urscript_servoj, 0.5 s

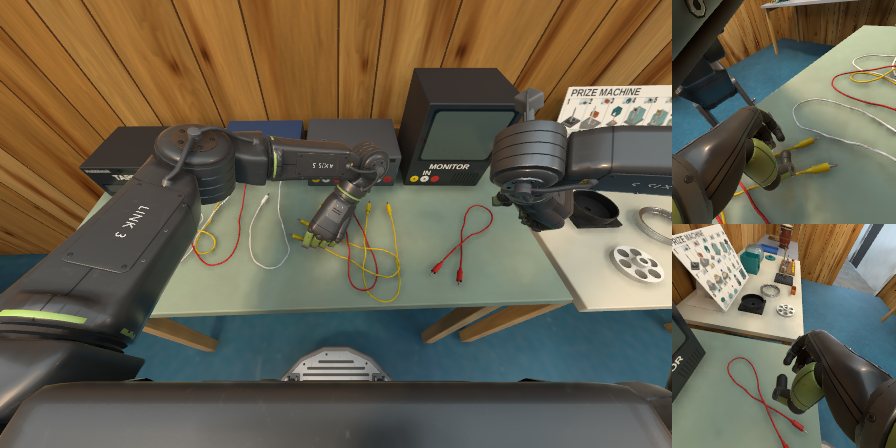R joints 122 59 -120 134 -106 112 -3, 387 -342 981, 40 -8 -91, -20 -98 0, 7, tips 18 31 107, 18 63 108, 6 43 75, -10 40 66, -22 39 60. L joints 88 -1 -108 70 -71 113 57, 408 58 850, 15 37 -92, 92 -38 0, 7, tips 18 -31 106, 18 -63 108, 7 -43 74, -10 -40 66, -21 -39 60. Torso joints 368. Base. Head 0 54. Camera 96 -3 1327, 59 0 -81, 0 -100 0
servoj([2.1305, 1.0287, -2.0893, 2.3393, -1.8514, 1.9593, -0.0577]) # right
rq_move(237) # right
set_thumb([0.018, 0.031, 0.107]) # right
set_index([0.018, 0.063, 0.108]) # right
set_middle([0.006, 0.043, 0.075]) # right
set_ring([-0.010, 0.040, 0.066]) # right
set_little([-0.022, 0.039, 0.060]) # right
servoj([1.5358, -0.0226, -1.8767, 1.2176, -1.2377, 1.9768, 0.9934]) # left
rq_move(238) # left
set_thumb([0.018, -0.031, 0.106]) # left
set_index([0.018, -0.063, 0.108]) # left
set_middle([0.007, -0.043, 0.074]) # left
set_ring([-0.010, -0.040, 0.066]) # left
set_little([-0.021, -0.039, 0.060]) # left
set_torso([0.368])
set_base([0.000, 0.000, 0.0000])
set_head([0.0006, 0.9409])

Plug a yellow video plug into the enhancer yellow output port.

servoj([2.1303, 1.0292, -2.0898, 2.3394, -1.8523, 1.9587, -0.0580]) # right
rq_move(236) # right
set_thumb([0.018, 0.032, 0.107]) # right
set_middle([0.006, 0.044, 0.075]) # right
set_ring([-0.010, 0.040, 0.065]) # right
set_little([-0.021, 0.039, 0.059]) # right
servoj([1.5419, -0.0157, -2.0196, 1.2070, -1.1999, 1.8568, 0.9338]) # left
rq_move(237) # left
set_index([0.018, -0.062, 0.108]) # left
set_middle([0.007, -0.044, 0.074]) # left
set_base([0.000, 0.000, 0.0001])
set_head([-0.0013, 0.9406])
